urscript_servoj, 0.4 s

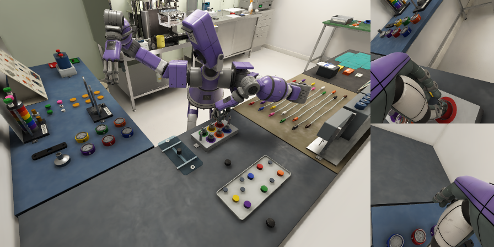R joints 54 118 23 90 -64 90 -169, 402 -418 307, 0 0 -100, 100 0 0, 96, tips 15 -12 123, 21 106 124, 4 106 125, -13 107 122. L joints 135 53 -76 130 113 -66 -9, 374 52 73, 0 1 -100, -5 100 1, 11, tips 16 -34 124, 24 -59 125, 6 -62 125, -10 -43 56. Torso joints 251. Base. Camera 1146 -97 672, -77 -3 -64, -5 100 1
servoj([0.9404, 2.0618, 0.4028, 1.5783, -1.1118, 1.5763, -2.9487]) # right
rq_move(0) # right
set_thumb([0.015, -0.012, 0.123]) # right
set_index([0.021, 0.106, 0.124]) # right
set_middle([0.004, 0.106, 0.125]) # right
set_ring([-0.013, 0.107, 0.122]) # right
servoj([2.3597, 0.9237, -1.3182, 2.2608, 1.9659, -1.1592, -0.1494]) # left
rq_move(226) # left
set_thumb([0.016, -0.034, 0.124]) # left
set_index([0.024, -0.059, 0.125]) # left
set_middle([0.006, -0.062, 0.125]) # left
set_ring([-0.010, -0.043, 0.056]) # left
set_torso([0.251])
set_base([0.000, 0.000, 0.0000])

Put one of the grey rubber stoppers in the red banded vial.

servoj([2.3612, 0.9240, -1.3186, 2.2626, 1.9627, -1.1586, -0.1435]) # left
rq_move(228) # left
set_index([0.024, -0.058, 0.125]) # left
set_ring([-0.010, -0.043, 0.057]) # left
set_base([0.000, 0.000, -0.0004])
